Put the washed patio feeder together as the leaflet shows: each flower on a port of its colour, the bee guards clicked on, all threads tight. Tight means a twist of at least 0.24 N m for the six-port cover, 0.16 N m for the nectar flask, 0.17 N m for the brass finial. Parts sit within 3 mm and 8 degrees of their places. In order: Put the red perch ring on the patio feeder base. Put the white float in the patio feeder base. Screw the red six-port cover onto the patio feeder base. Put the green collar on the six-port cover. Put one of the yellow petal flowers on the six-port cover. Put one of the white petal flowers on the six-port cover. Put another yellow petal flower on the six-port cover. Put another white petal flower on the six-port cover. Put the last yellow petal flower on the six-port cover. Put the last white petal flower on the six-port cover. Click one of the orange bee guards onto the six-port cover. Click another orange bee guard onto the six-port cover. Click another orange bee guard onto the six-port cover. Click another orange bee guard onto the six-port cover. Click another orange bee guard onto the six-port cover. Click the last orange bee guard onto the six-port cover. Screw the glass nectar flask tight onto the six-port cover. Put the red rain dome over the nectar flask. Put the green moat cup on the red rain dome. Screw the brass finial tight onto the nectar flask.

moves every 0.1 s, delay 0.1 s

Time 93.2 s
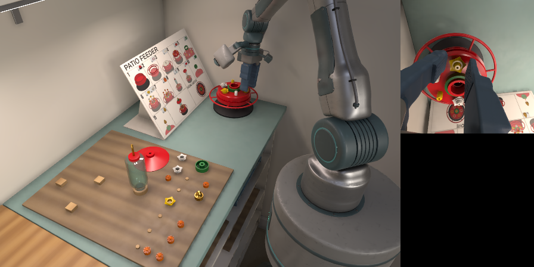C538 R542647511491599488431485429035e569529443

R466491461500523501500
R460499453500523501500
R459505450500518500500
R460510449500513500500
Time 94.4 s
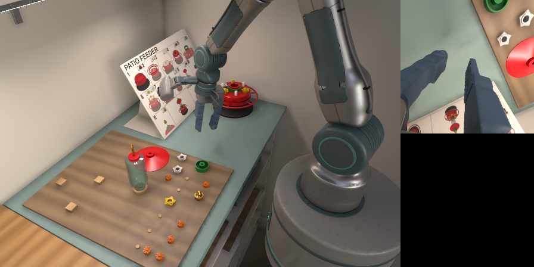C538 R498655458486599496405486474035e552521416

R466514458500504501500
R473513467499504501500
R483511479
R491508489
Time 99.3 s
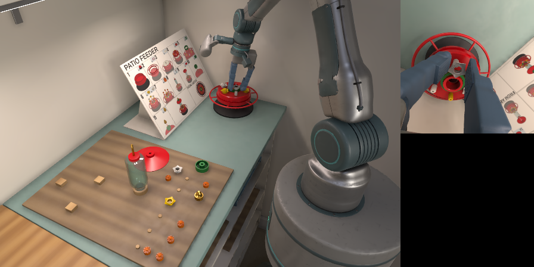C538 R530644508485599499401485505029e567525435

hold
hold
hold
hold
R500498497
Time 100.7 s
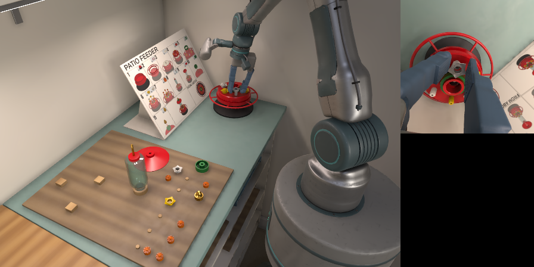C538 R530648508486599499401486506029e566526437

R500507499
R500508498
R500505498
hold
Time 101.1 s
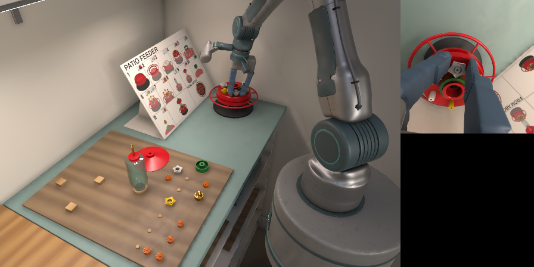C538 R530651508486599499401486505029e565527439

hold
R500498499500500501506
hold
hold
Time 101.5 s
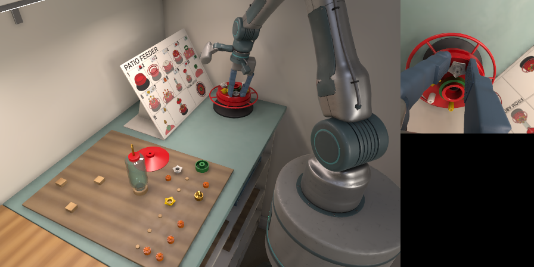C538 R530651508486599499401486506034e565528439

R501499498
R501498498
R501491499
R500484497500499500500
R495483487501495500500
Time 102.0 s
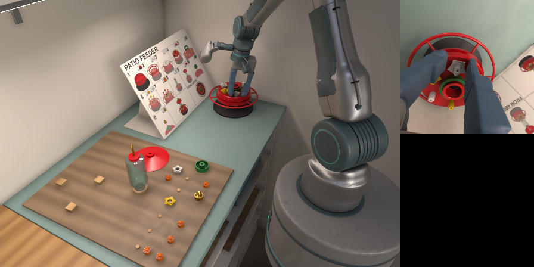C538 R530649508486599499401486505035e566527438

R489488473501490500500
R481496457501484500500
R475504446501480500500
R472508440502478500500
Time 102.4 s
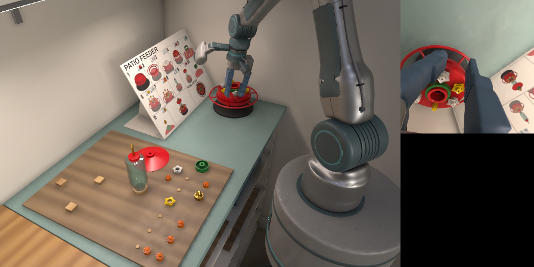C538 R524646495486599498402486488035e565523431

R472508438501477501500
R473508438501477502500
R473508439501477502500
R472508439500477501500
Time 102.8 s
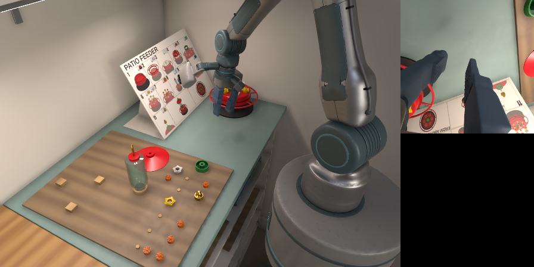C538 R512650470486599496411486456035e562519419

R471508439500477501500
R471509439500477502500
R472508438500477502500
R472508439500477502500
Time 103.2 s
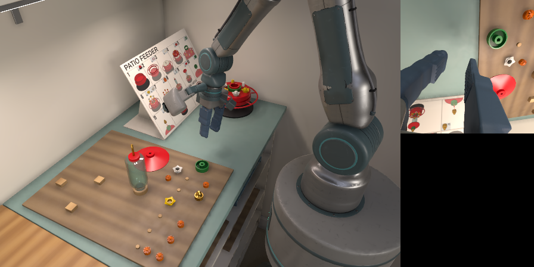C538 R500654445487599493431486429035e557518411

R472508439500477503500
R472509439499477503500
R472508439499477502500
R471508440499477502500
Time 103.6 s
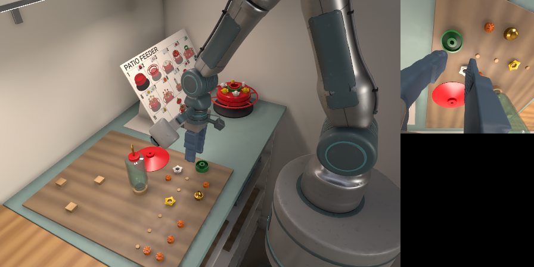C538 R489658419487599490459486410035e550518403

R471508440499478502500
R474508445499480502500
R478507452499482502500
R484507466498487502500
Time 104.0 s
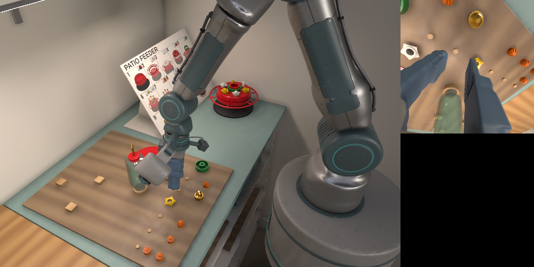C538 R477662395490599487488486402035e541521395

R490506479498492502500
R495504491
hold
hold
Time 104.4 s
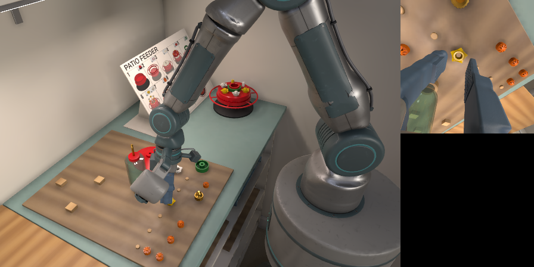C538 R473665387489598485498485401035e536523391

hold
R501499500
hold
R502499501
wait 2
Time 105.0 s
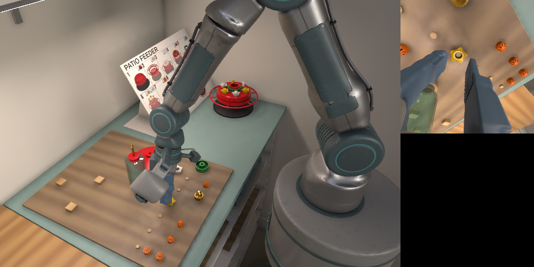C538 R473665387489598484498484401035e535523391

hold
R500506500
R500512500
R500514500
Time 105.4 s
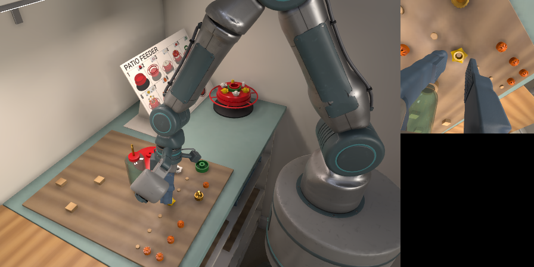C538 R473666387489598485498484401035e535524391

R500511501
R501506501
hold
hold
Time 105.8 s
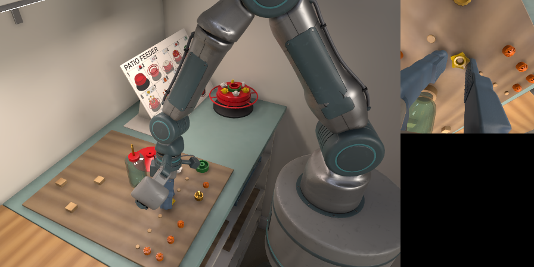C538 R473671387489598485498484401035e531526392

R501500500500499500492
hold
hold
hold
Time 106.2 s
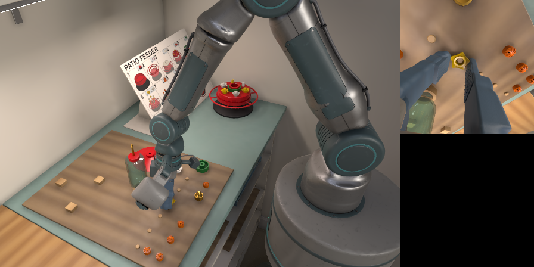C538 R473671387490598485499485401029e530527392

R501494502500501500500
R502486505500502500500
R507481517500506501500
R515482536500511501500
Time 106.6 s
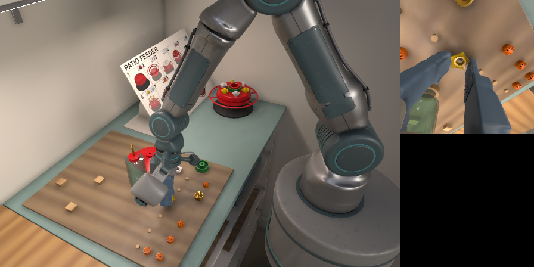C538 R473667389489598485497485401029e532525392

R520483552500516500500
R523483560500519499500
R524483562500520499500
R524483563501521500500
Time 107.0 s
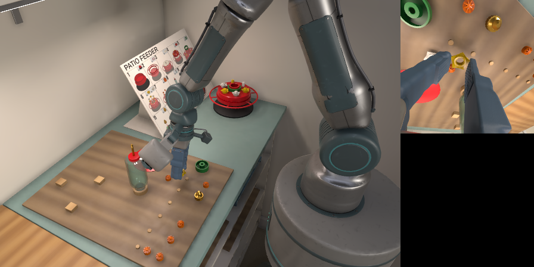C538 R481660411486598487474484405029e542521399

R524483563501521500500
R524483563501521499500
R524483564501520499500
R524483564501520499500
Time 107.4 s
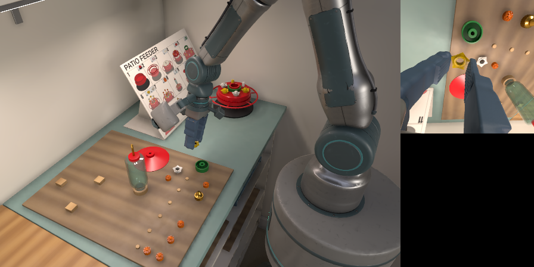C538 R491654437482598492447483417029e552518407

R524484564501520499500
R524485564501520499500
R524486564501519499500
R525488564501519499500
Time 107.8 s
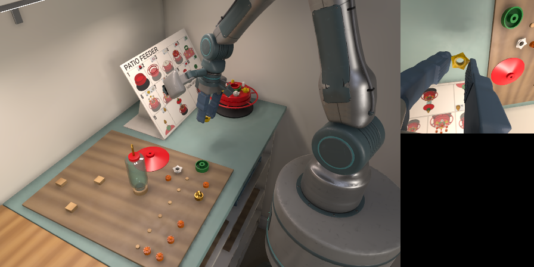C538 R500647464481598496425483436029e558518414

R525490564501518499500
R526491564501517499500
R526493564501516499500
R527495564501515499500
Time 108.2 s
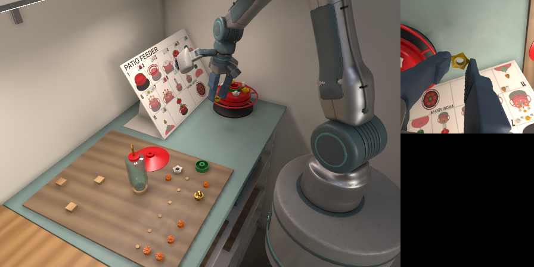C538 R511643491481598501411483457029e561521424

R527497564501514499500
R527497563502514500500
R526498560502514500500
R524498555501513499500
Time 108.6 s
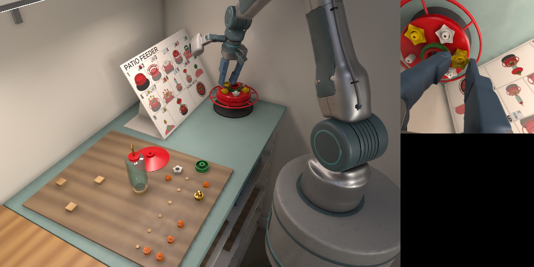C538 R522642518482598505404484476029e563527438

R519500544501510499500
R512503530501506500500
R507504515501503500500
R503501505
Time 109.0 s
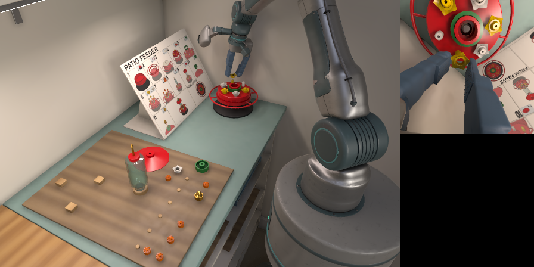C538 R529643535483598507402484488029e565535449

hold
hold
R500499499501500500500
hold
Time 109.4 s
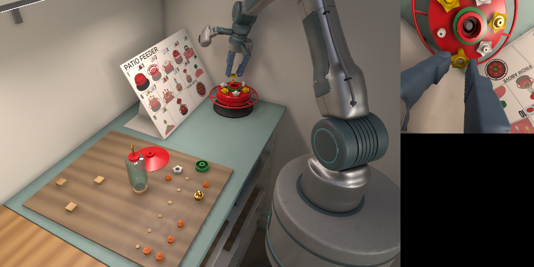C538 R529644536483598507402484488029e565536450

hold
R499502497499500499500
R498506496
R499507497499500499500
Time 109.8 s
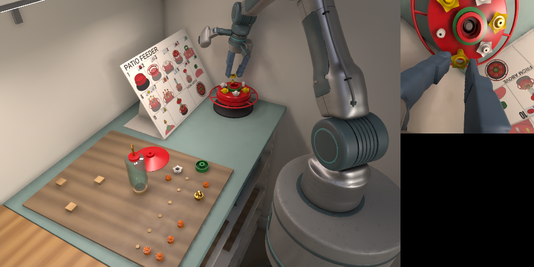C538 R529645535484598507402485488029e565536450

R500505498
R501505499
R501506498
R501507498
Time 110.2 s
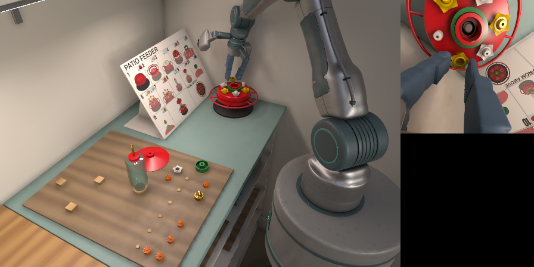C538 R529648535485599506402486488029e564537451

R500508499
R500505499
hold
hold
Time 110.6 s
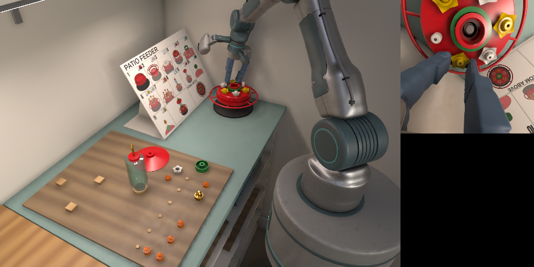C538 R529651535485599506402485488029e564538453

hold
hold
R500498498
hold
R500498498
R500498498
hold
hold
R500498498500500500506
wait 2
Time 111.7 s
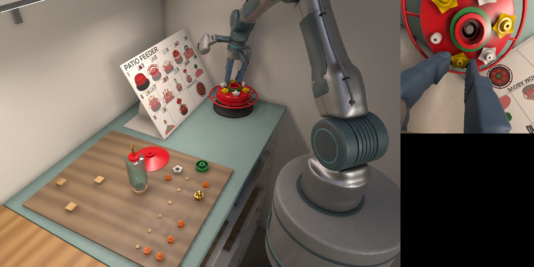C538 R528651535485599506402486488031e564538452

hold
R501494499
R501486498
R498481491501502500500
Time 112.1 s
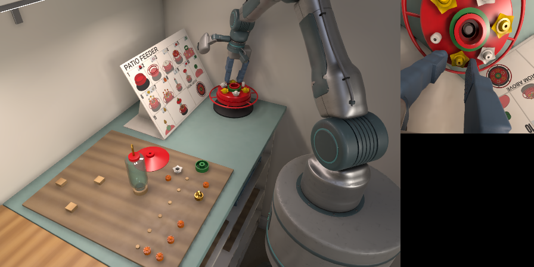C538 R528649535485599506402486488035e564538452

R493480479502505501500
R485484464504510501500
R478490449506514500500
R474495440507516500500
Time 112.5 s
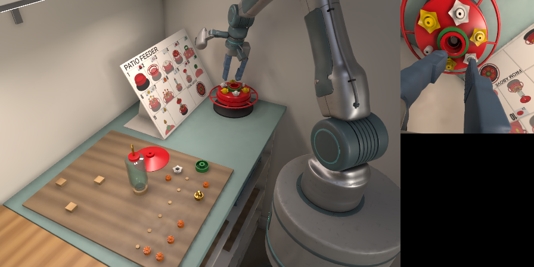C538 R524643524485598512401485498035e564531443

R473498437507517500500
R473500438506516499500
R472503438505514499500
R471506439505513499500
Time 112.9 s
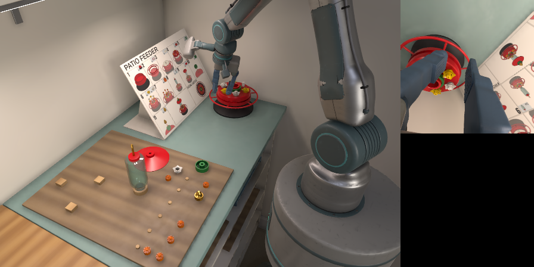C538 R513643499490596525403485519035e561521423

R471509439504512500500
R471512440503510500500
R471514440502508499500
R471516440502507499500
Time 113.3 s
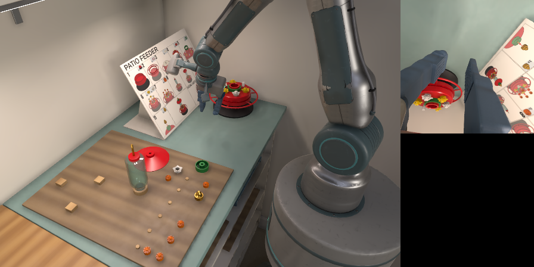C538 R500647473495595532407484533035e556518411

R470518441502507499500
R471519441502507499500
R470519442502507500500
R472518444501506500500
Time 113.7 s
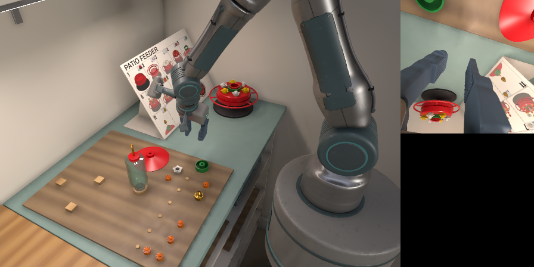C538 R488655448500593536410484541035e545520403

R475516449501506499500
R480514460500505499500
R486513474500503500500
R493509488
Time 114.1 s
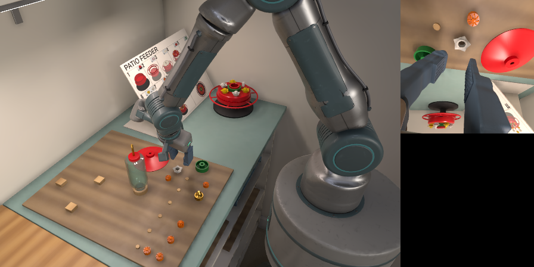C538 R478661430504592538413484547035e533525395

R499504496
R501500500
hold
hold
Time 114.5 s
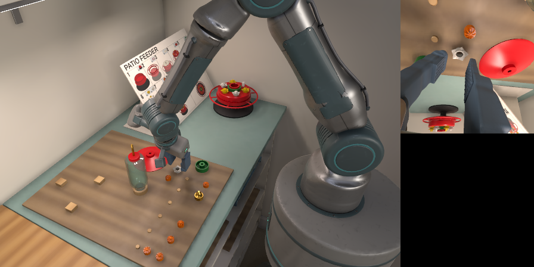C538 R476664426504592538414484548035e530527394

hold
hold
R502499501
R502499502
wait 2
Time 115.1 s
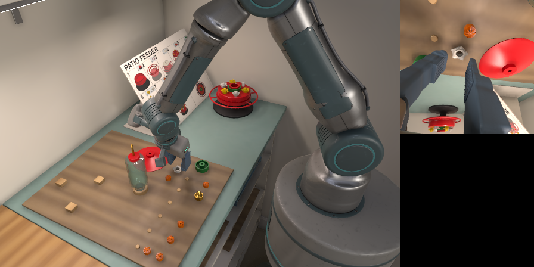C538 R476664427504593538414484548035e530527394

R501499500
R501500500500501500500
R502506502
R503513504
R504514504
R504511503
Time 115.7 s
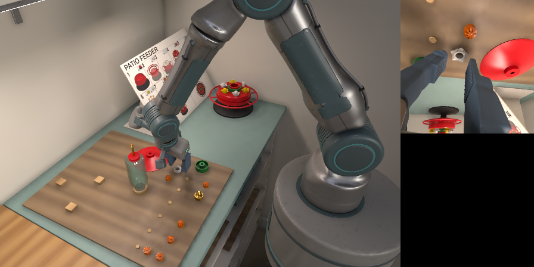C538 R477667428504593538414484549035e528529395

R503506502
hold
hold
R501500501500500500492
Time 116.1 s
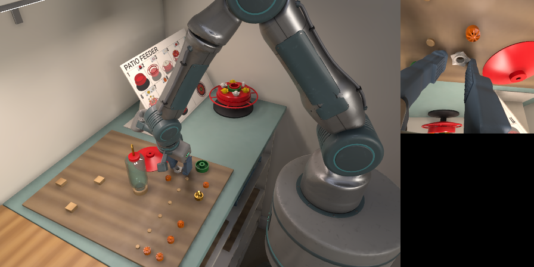C538 R477670428504593537414484549035e526530396

hold
hold
hold
R502495501
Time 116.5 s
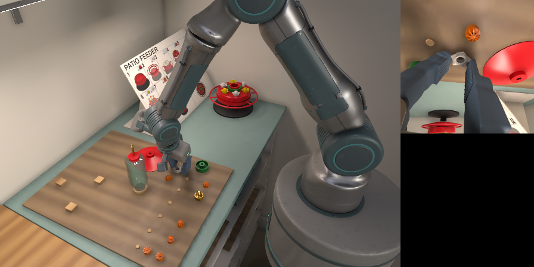C538 R477670429505593537414485549029e526530396

R503487504
R509480514
R519480530
R527481544
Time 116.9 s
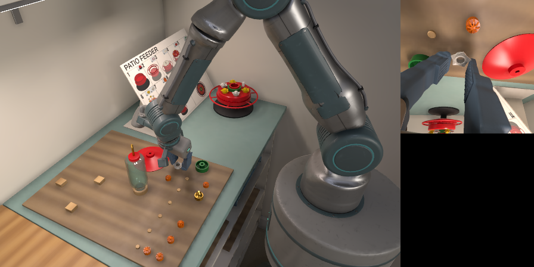C538 R479666431504593537414484549029e529528396

R531481552
R533480554
R533479554
R533479554
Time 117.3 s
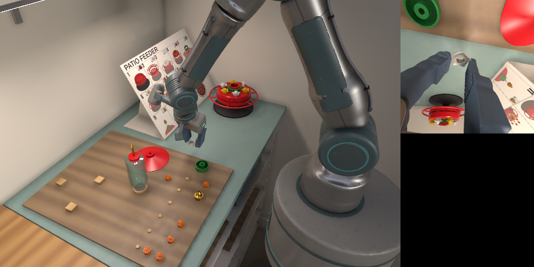C538 R490658451504593537414484549029e541522405

R533479555501499500500
R533480555
R533480554
R533482554
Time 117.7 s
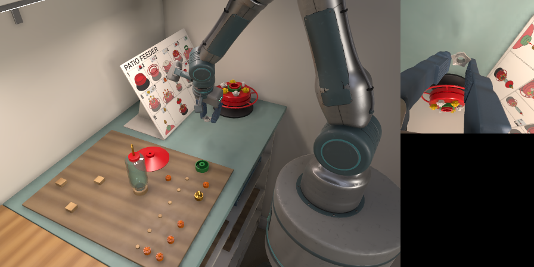C538 R504650475503593537414484548029e552519411

R534484555
R535486555500500499500
R536489555
R536492555
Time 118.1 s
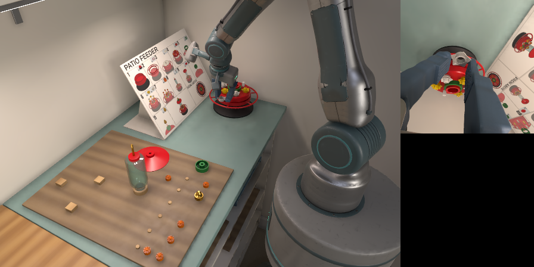C538 R518644498504593537414485548029e559519419

R537495554501500500500
R536497551
R533498546501499500500
R526500536
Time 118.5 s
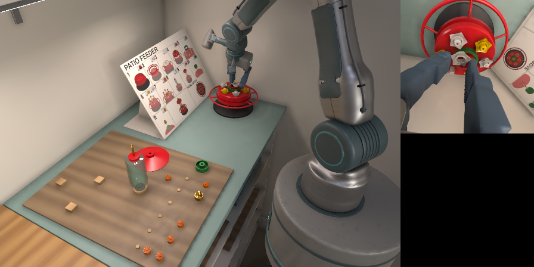C538 R534642521504593536413485548029e564523430

R517502524
R509503512
hold
hold
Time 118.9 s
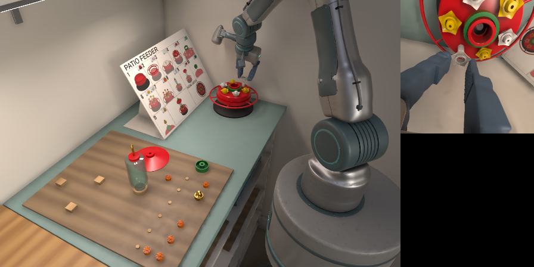C538 R542643532503593536413485547029e566526437

R500498499
hold
R500500499501500501500
R500503499502500502500
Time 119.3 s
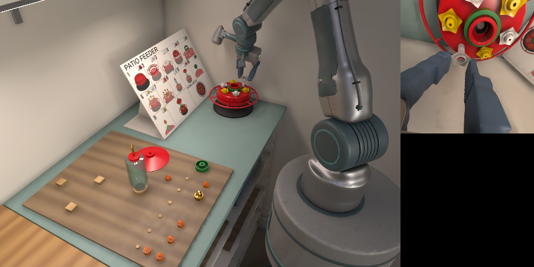C538 R542643533504593537413485547029e566526437

R500505499502501503500
R500505499
R500504499
R500505498
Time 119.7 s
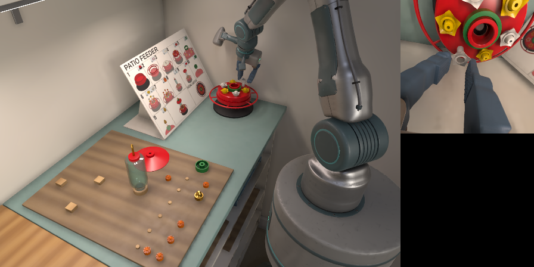C538 R542645533501592539414481547029e567526437

R500506498
R500508499500499500500
R500507499
hold
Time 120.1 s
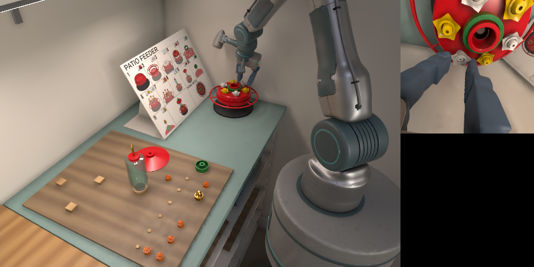C538 R541648533501592539414481547029e566527439

hold
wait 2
R500498499500500500506
hold
hold
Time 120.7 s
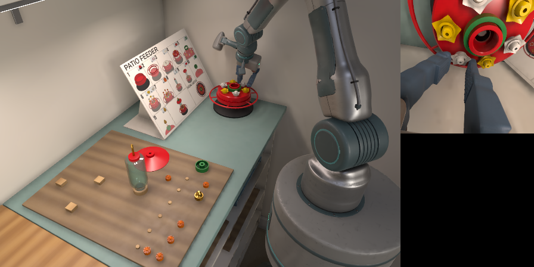C538 R541650533501592539413481547029e566528440

R501499498
R501497498
R500491496
R498484492500499500500
